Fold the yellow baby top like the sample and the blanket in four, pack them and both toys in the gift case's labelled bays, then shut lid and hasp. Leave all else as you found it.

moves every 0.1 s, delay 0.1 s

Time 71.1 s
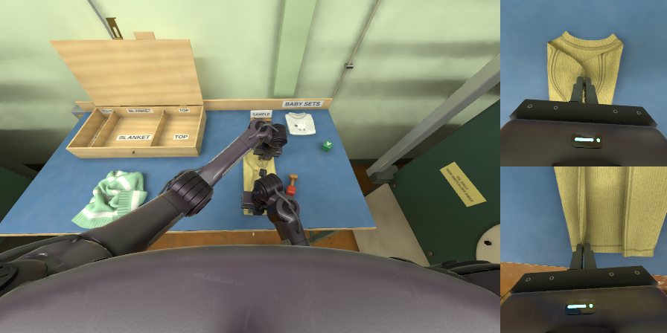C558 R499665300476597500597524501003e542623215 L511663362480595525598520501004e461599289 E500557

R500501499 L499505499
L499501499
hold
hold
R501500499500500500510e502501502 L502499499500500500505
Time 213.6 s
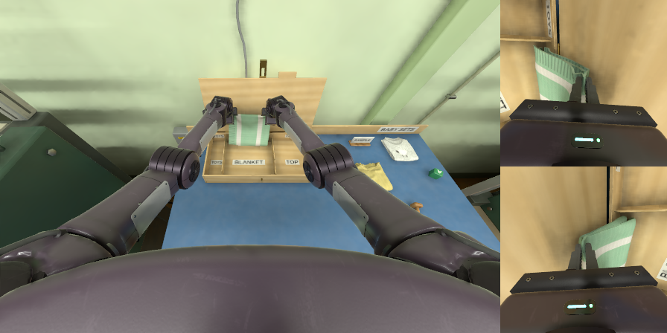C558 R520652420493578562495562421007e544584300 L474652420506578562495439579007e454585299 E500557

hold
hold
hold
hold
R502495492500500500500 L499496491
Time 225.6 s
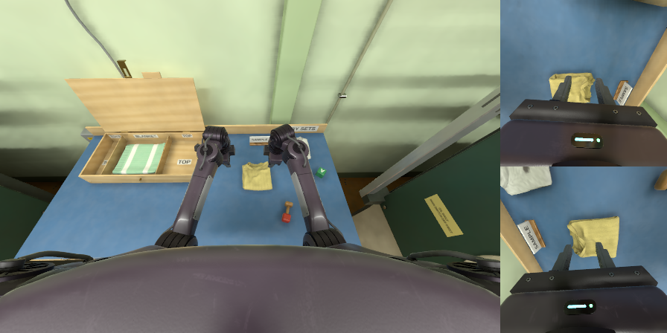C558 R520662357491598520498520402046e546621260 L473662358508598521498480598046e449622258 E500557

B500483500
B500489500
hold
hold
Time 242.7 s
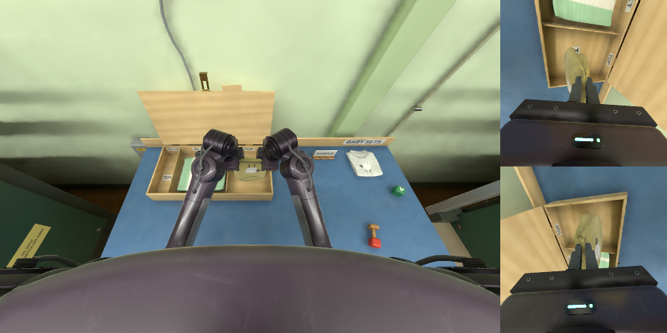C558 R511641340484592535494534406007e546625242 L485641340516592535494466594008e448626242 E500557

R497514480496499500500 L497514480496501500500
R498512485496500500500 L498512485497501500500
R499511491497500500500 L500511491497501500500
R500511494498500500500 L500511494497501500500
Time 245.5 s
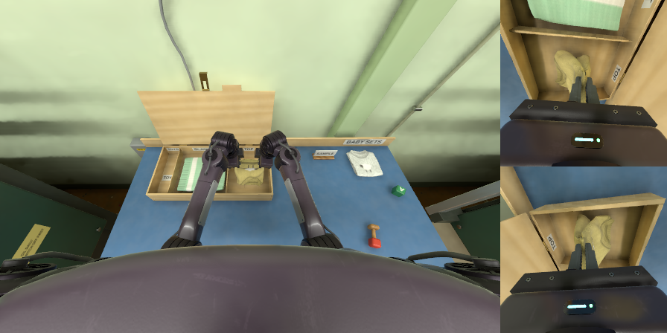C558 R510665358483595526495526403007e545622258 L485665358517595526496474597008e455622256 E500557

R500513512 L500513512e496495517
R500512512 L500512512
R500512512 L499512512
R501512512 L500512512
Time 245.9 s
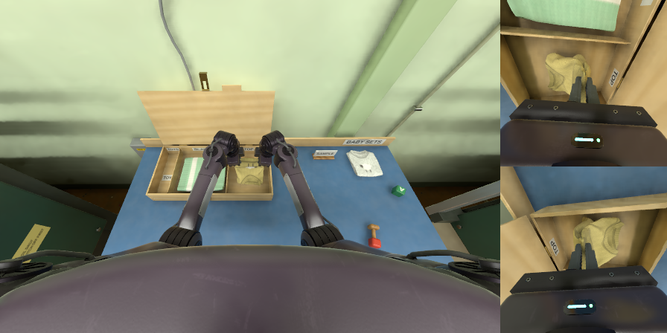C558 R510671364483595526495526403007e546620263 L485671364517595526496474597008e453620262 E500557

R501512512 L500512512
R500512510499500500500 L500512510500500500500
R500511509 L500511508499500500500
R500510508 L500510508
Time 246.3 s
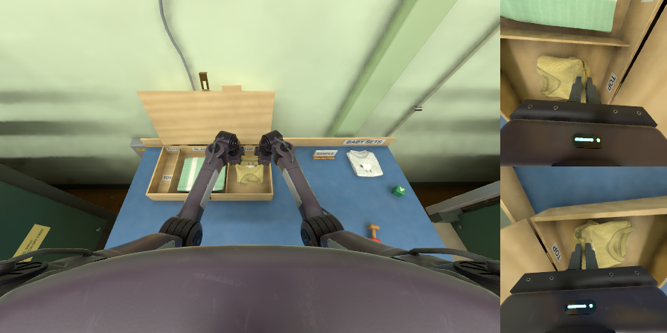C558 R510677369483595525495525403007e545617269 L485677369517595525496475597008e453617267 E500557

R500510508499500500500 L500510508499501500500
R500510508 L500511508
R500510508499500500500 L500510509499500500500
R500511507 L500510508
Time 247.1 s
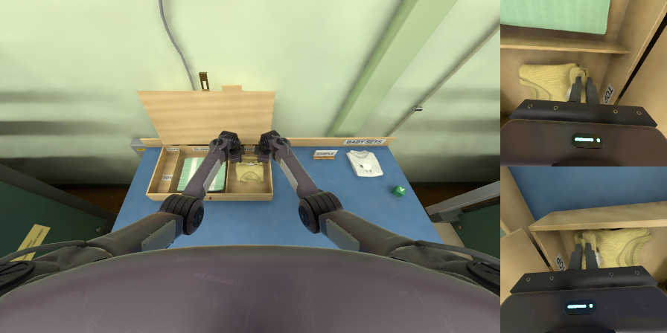C558 R510687378483596522496521402007e544607282 L485687378517596522496479598008e454608281 E500557

R500509507499500500500 L500509507
R501505503 L500505503
L499500499500501500500
hold
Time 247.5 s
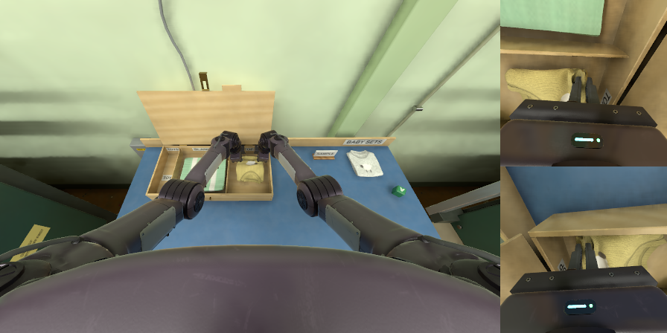C558 R510690380483596521496520402007e542601288 L485690380517596521497479598008e455602286 E500557

hold
hold
hold
R501498497
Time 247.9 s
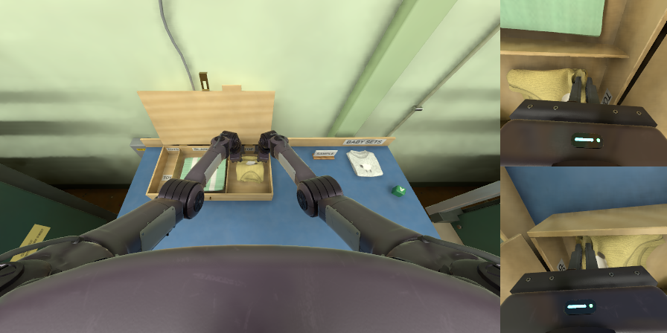C558 R510690380483596521496520402007e542601288 L485690380517596521497479598008e455602287 E500557

R501497496 L499498497
hold
R501498497
hold
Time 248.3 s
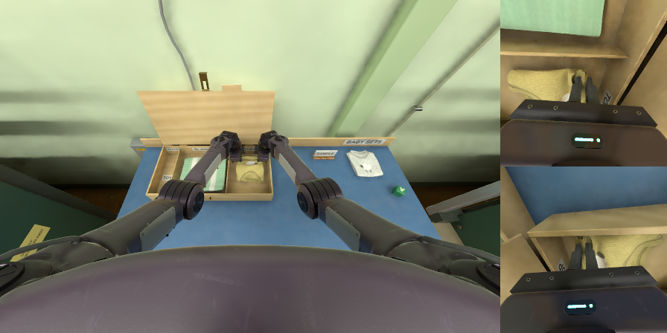C558 R510690380483596521496520402007e543603287 L485690380517596521497479598008e455603286 E500557

hold
hold
R501498499500500500505 L500497499
R501497500500500500514 L500497500500500500513
R500497501 L500497500
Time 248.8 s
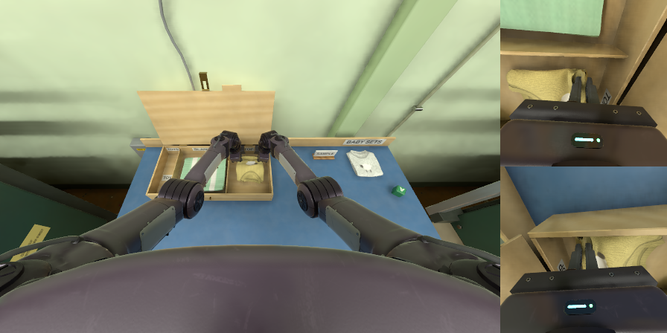C558 R510690380483596521496520402007e542601288 L485690381517596521497479598008e455602287 E500557

R500497500500500500525 L499497501500500500524
R500496500 L499497501
R500497500500500500512 L499497500500500500526
R500497500 L500497500
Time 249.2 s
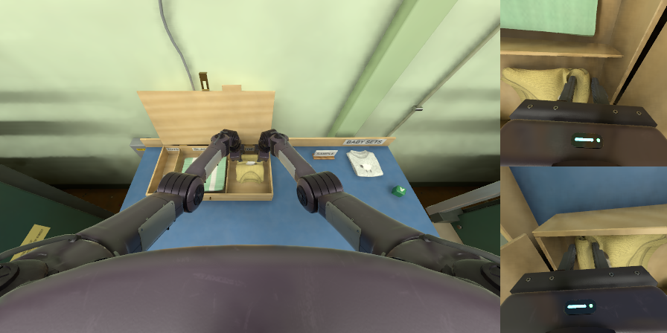C558 R510690382483596521496520402043e542598291 L485690382517596521497480598043e455598290 E500557

R501496500 L500496500
R501496499 L499495498
R501495497
R501495496 L499496496
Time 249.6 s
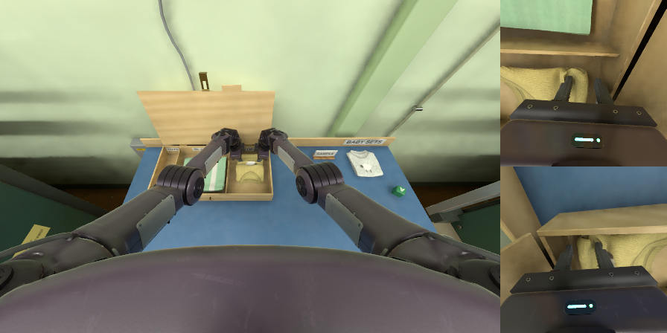C558 R510689383483596521496520402043e541594293 L485689383518596521497480598042e456596292 E500557

R502495496 L499494497
R502490498502500500500 L499490498501499501500
R502486498503500499500 L499486498503499502500
R501485496503500498500 L499484497503499502500
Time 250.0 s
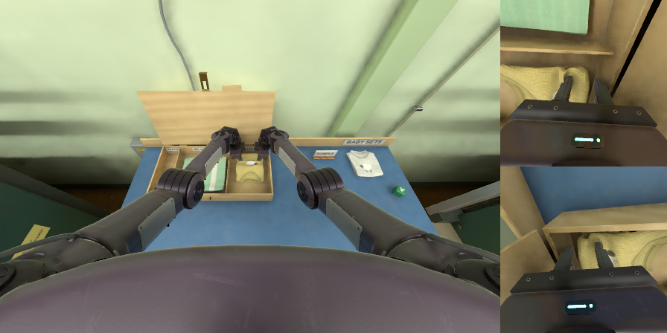C558 R510686383484596523496522403043e543600289 L485686383516596523497478597042e455600288 E500557

R500483498503500499500 L499484497503499501500
R500484499503500499500 L499484500503499501500
R501485499503500498500 L499485499503500502500
R503482494503501498500 L497482494503500502500
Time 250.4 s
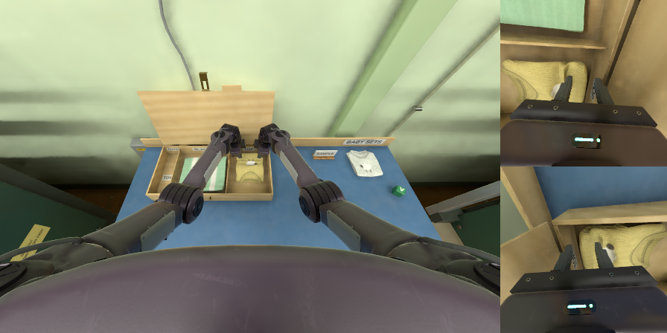C558 R510680384486595527497527404043e544605285 L485680384513595527496473596042e454606283 E500557

R507479487502501499500 L493479488502500502500
R509477484502500499500 L491477485502500502500
R509477484502500498500 L491477484502499501500
R508478485502500498500 L491478485502499501500
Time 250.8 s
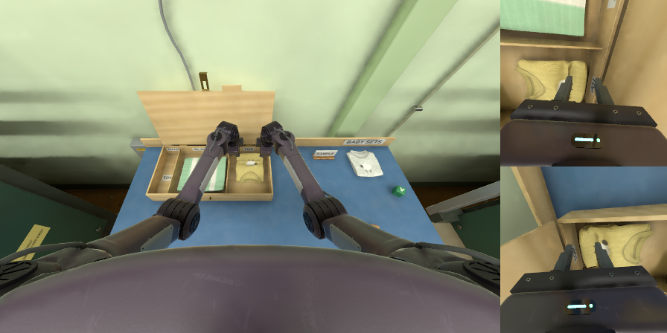C558 R514670378489595531496530405043e548613276 L481670379511595530496470595042e451614274 E500557

R508479486502500498500 L491478486502500502500
R508479486502500498500 L492478486502500502500
R508480486502500498500 L492480487502500502500
R505487491 L495488491
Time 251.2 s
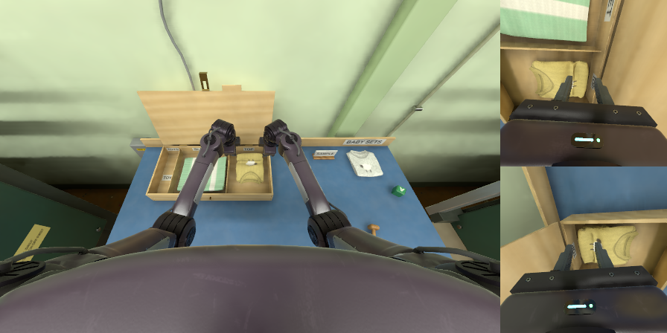C558 R517661372492594534497534406043e551618269 L478661373508594534497466594042e448618267 E500557

L498496496
hold
hold
R500499499
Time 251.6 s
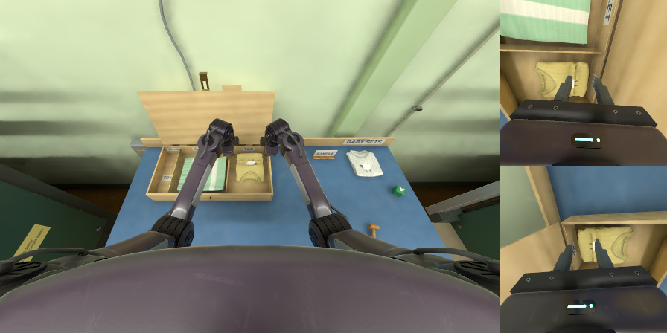C558 R518660372492594534497534406043e551618268 L477660372508594534497467594042e447618267 E500557

hold
L501498498
R499499499 L501499499
hold
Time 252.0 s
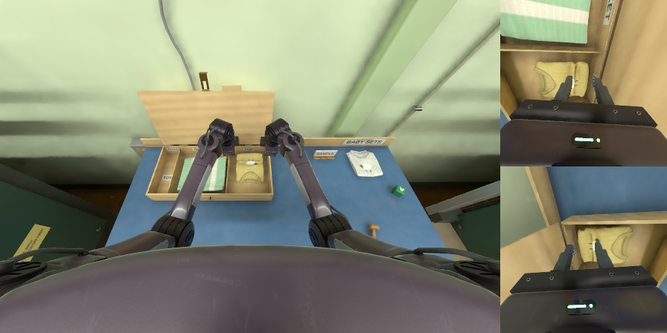C558 R517660372492594534497534406043e551618269 L477660372508594534497466594042e448618267 E500557

hold
hold
L500499499
B500498500
B498493500
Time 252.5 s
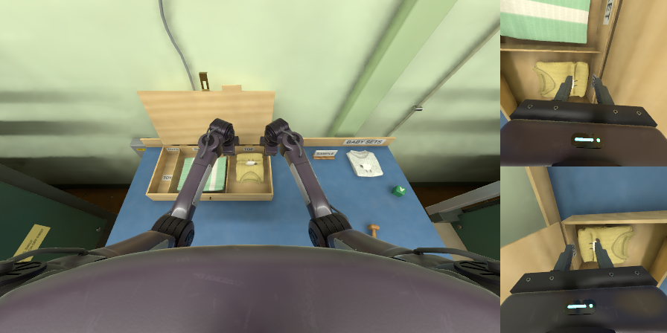C558 R517660372492594534497534406043e551618268 L477660372508594534497467594042e448618267 E500557

B497487500
B495479500
B493472500
B492465500
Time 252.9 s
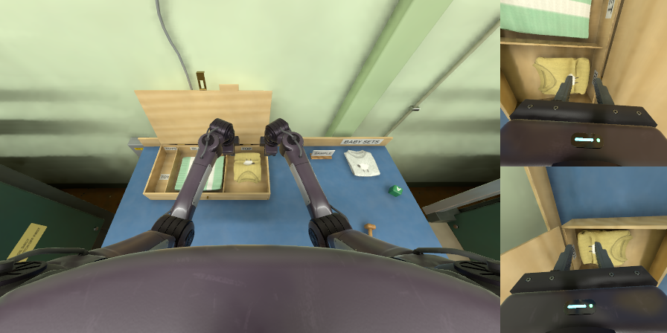C558 R518660372492594534497534406043e554618267 L478660372508594534497467594042e451618266 E500557

B491460499
B489455499
B488450499
B487445500
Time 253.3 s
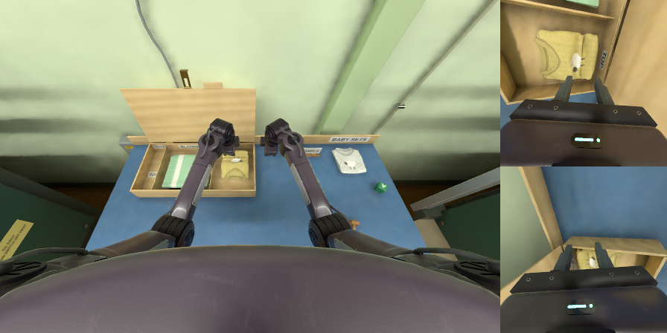C558 R518660372492594534497534406043e555618267 L478660372508594534497467594042e451618266 E500557

B486441500
B486439499
B486437499
B485435499
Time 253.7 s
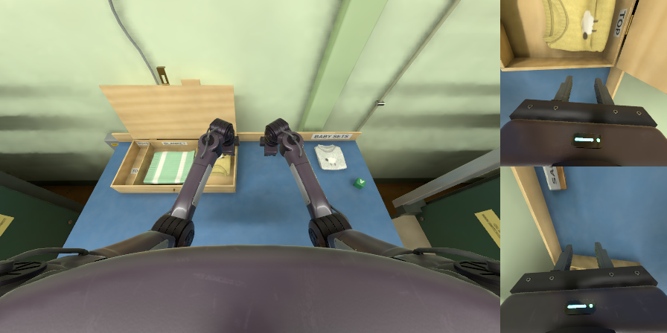C558 R517660372492594534497534406043e555618268 L478660372508594534497466594042e451618267 E500557

B485435500
B485435500
B485437499
B485439499
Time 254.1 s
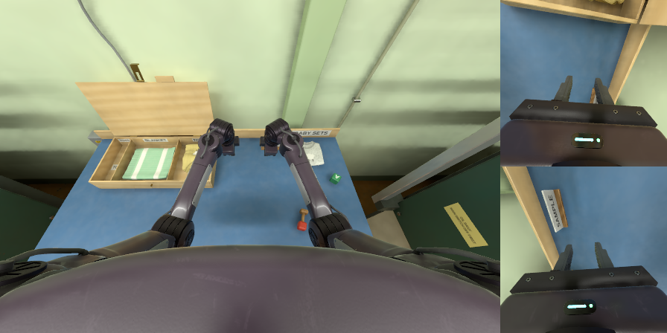C558 R517660372492594534497534406043e554618268 L477660372508594534497467594042e451618266 E500557

B486441499
B487444500
B488448500
B489453500
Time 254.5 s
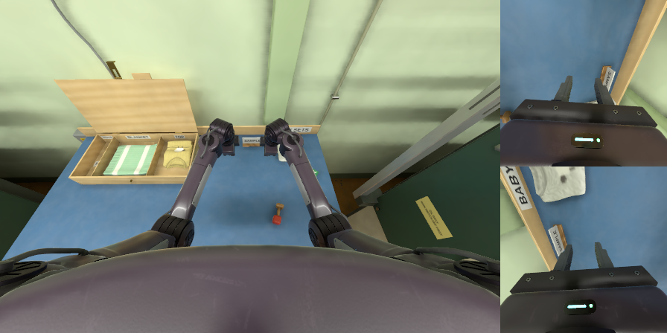C558 R517660372492594534497534406043e553618268 L477660373508594534497466594042e450618267 E500557

B490459499
B492465499
B493471500
B495477500
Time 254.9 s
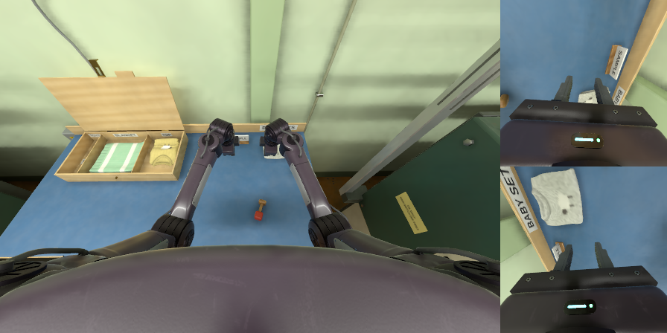C558 R517660372492594534497534406043e551618269 L477660373508594534497466594042e448618267 E500557

B496484500
B498492500
hold
hold
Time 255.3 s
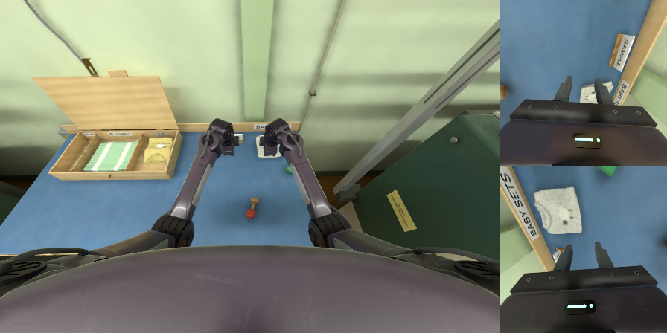C558 R517660372492594534497534406043e550618269 L477660373508594534497466594042e446618268 E500557

hold
hold
hold
R506500497500501500500 L503500492500503501500
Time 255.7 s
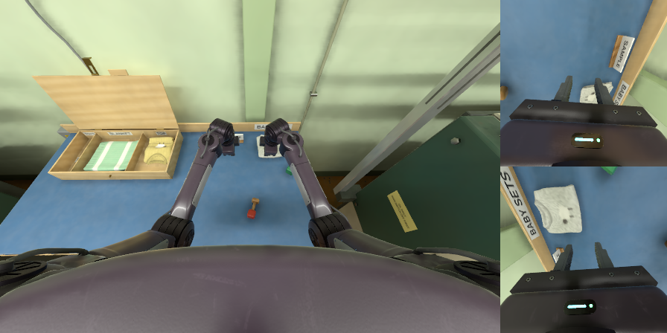C558 R517660372492594534497534406043e551618268 L478660372508594534497467594042e448618267 E500557

R509501497499502500503 L505501486500507501500
R510501497498503500500 L505502483499509502500
R511501496498504500504 L505502482499510502500
R512502496498504500500 L506503481499511502500
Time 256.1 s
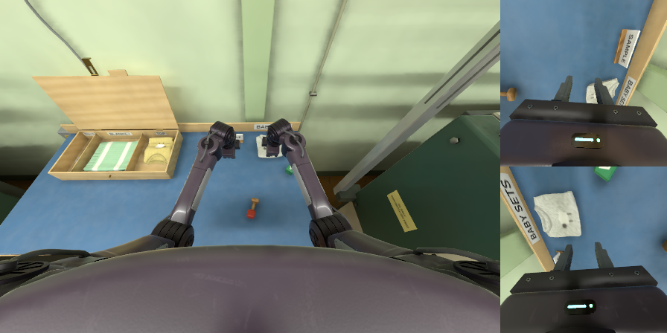C558 R521661371493594532494532405046e552618268 L479661367509594532508467594042e447620263 E500557

R513502496498504500500 L507504480499512502500
R514502496498504501500 L508504478499513503500
R515503496497504501504 L508503477499513503500
R514503496497505500500 L508504477498514503500
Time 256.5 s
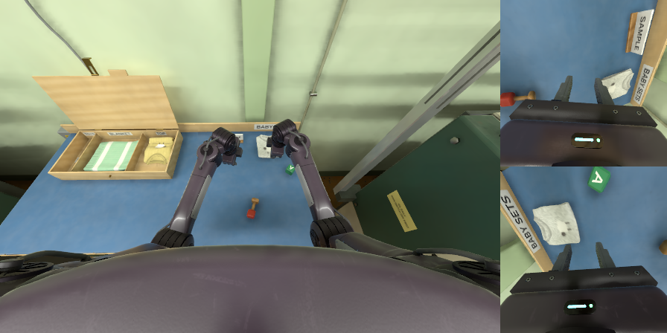C558 R527662370494595529488528405051e552619267 L482663358511595529527469591042e448622257 E500557

R515503496497505500503 L509505476498515503500
R515504496497505500500 L509506476499516503500
R515505495497506500503 L509506476499516503500
R515505495497506500500 L508506476498516503500
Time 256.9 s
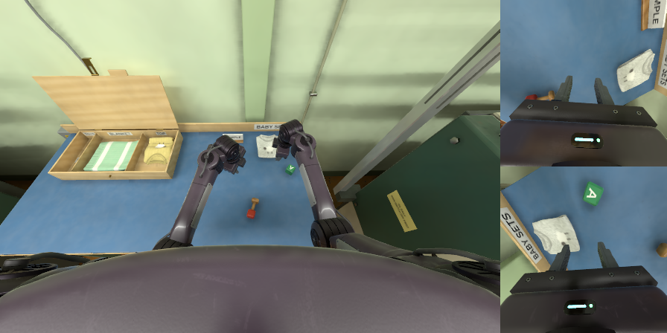C558 R533664369496597525480524405057e553619267 L486665348513596524549473583042e448624251 E500557

R514505496497506500500 L509506476498517503500
R513506496497506500500 L509507476498518504500
R513506496496506500505 L509507477498518504500
R513506496496506500500 L508508478498517503500
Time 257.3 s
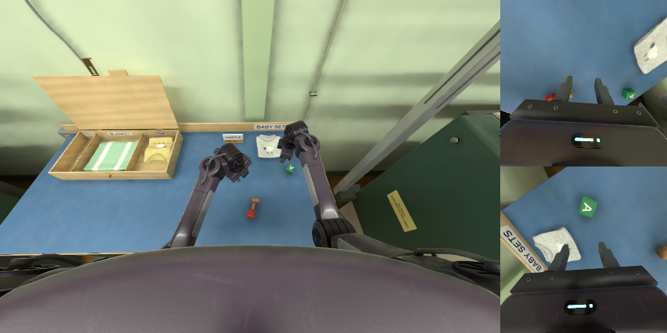C558 R540667367498598520471519406062e554619267 L491668338513598518571478567042e450625247 E500557

R512506496497506500503 L508508479499518503500
R511507496497506500500 L508508480499518504500
R509507496497506500500 L508508481498518504497
R508507497497506500500 L507508482498517503500
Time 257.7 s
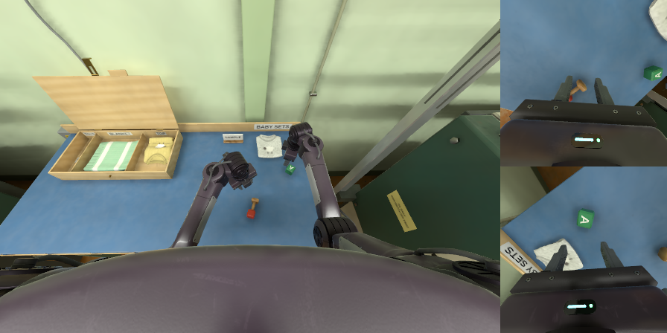C558 R545670366499599515463514408065e554618268 L494672329511599512587484546042e450625245 E500557

R508507498497506500505 L507508483498517503500
R507507498496506500500 L507508484498517503500
R506507497497506501500 L507508485499517503500
R506507497497505501500 L506508487499516503500
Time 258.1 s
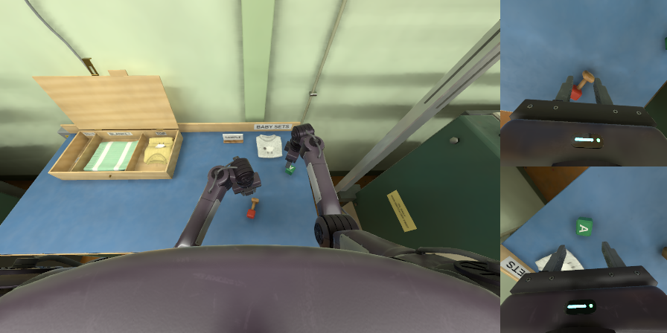C558 R548674366500600510454509411070e555617270 L498676323509599507597490522039e450625244 E500557

R505507497497505500500 L505508488498515503500
R503506498498505500500 L505507489498514503500
R502506498498504500500 L505507490499513503500
R502506498497504500500 L504506491499513502500
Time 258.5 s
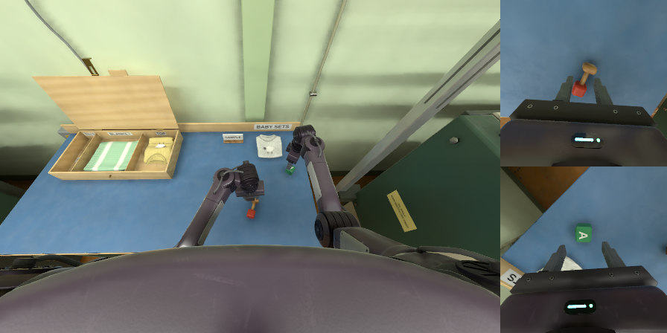C558 R550677365500600506448505415070e555616271 L500680318505600503600495499039e450625246 E500557

R502506498497504500500 L504506492499512502500
R501505499498504500500 L504506493499511502500
R501505499499504500500 L503506494499510502500
R501505498499503500500 L502504495499509502500
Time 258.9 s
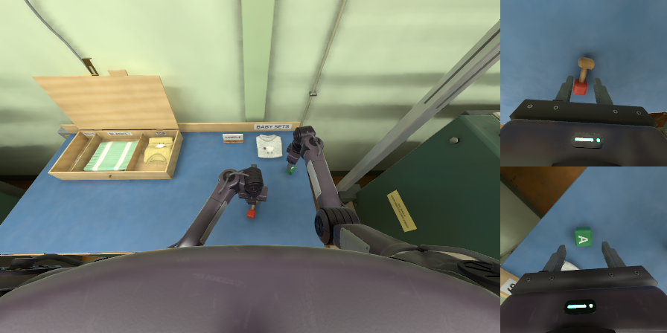C558 R551680365500600502442501418070e555615274 L502683315502600501598498481039e450624248 E500557

R500503498498502500500 L502504496500508502500
R500501499 L501502497
R499499499500501500500 L499500499500501500500
hold
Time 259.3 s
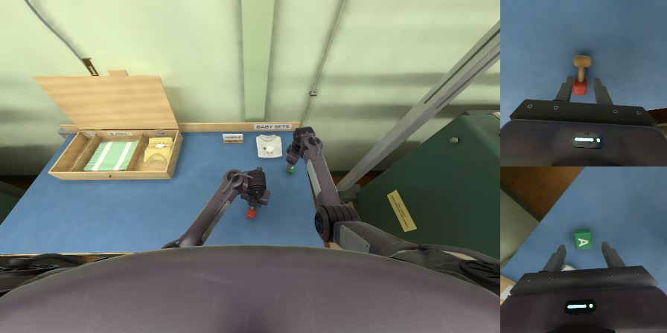C558 R552682365500600500440500420070e555614275 L503684314500600500596500473039e450624249 E500557

hold
hold
hold
R499500500
L499500500
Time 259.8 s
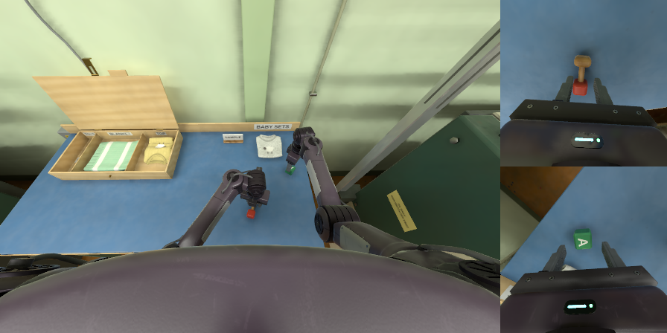C558 R552682365500600500440500420070e555614275 L503684314500600500596500472039e450624249 E500557

hold
R499499499
hold
hold
R499503499 L499503499
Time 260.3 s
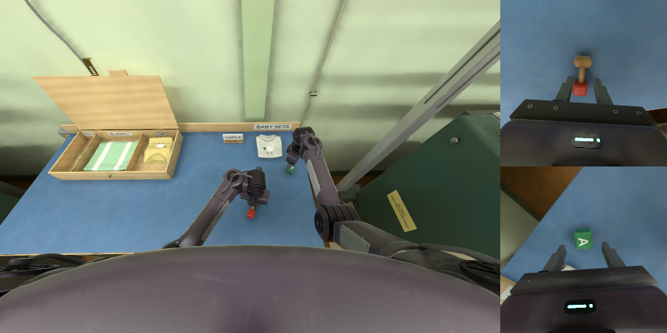C558 R551682365500600500440500420070e555614275 L503684314500600500596500473039e450624249 E500557

R499507499 L499507499
R499510499 L499510499
R499512498 L500511499
R499513498 L499512499
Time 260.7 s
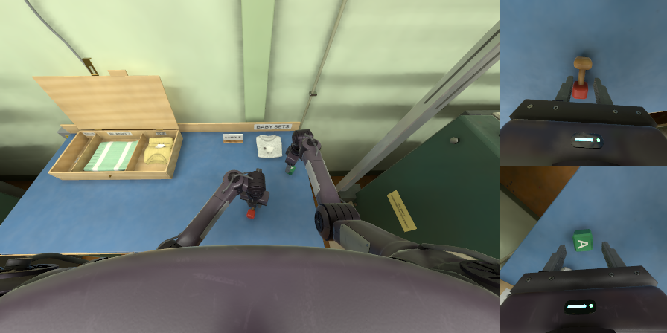C558 R551687365500600500440500420070e555614276 L503689314500600500596500473039e447624252 E500557

R499514499 L499512500e494499506
R498514499 L499512499
R498513498 L499512499
R499511498500499499500 L499510500
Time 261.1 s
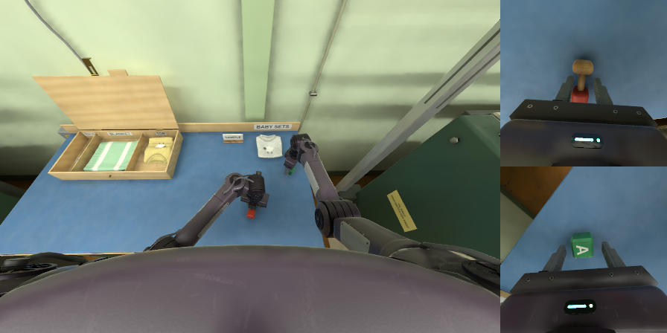C558 R551694365500600500440500420070e555612278 L503694314500600500596500473039e444623254 E500557

R499508499 L499507500
R499503499501500500500 L499504499
hold
R500499498
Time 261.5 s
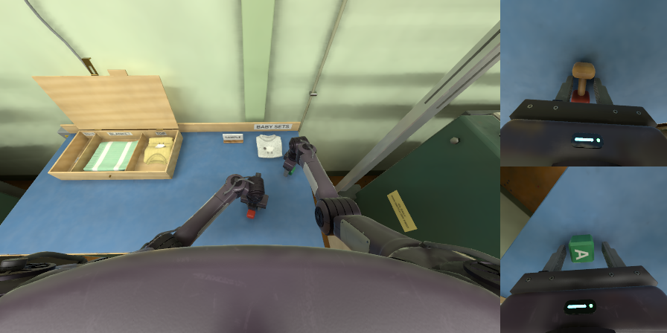C558 R551696365500600500440500420070e555612278 L503697314500600500596500473039e444623255 E500557

R500499499500500500493 L500499499500500500493
hold
hold
hold
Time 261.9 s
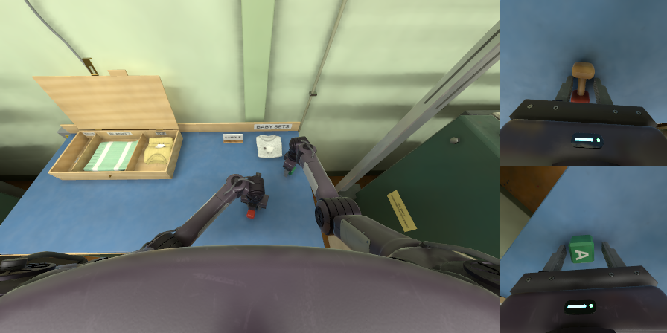C558 R551696365500600500440500420070e555612279 L503697314500600500596500473034e444623255 E500557

L499499499500500500493
R499499498500500500493
L499499499500500500493
R499498498500500500493
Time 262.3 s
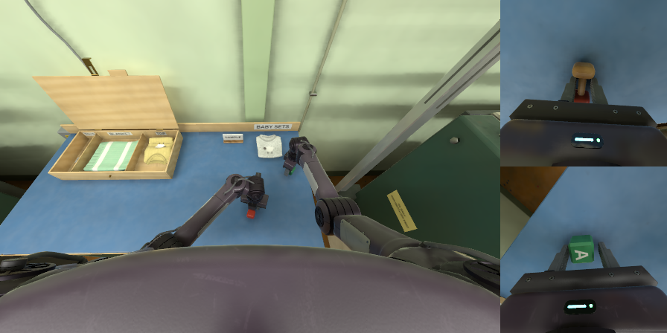C558 R551696365500600500440500420056e555612279 L503697314500600500596500473020e444623255 E500557

L500500499500500500493
R500499498500500500493
R500499499 L499499499500500500495
R500499499500500500493 L499499499
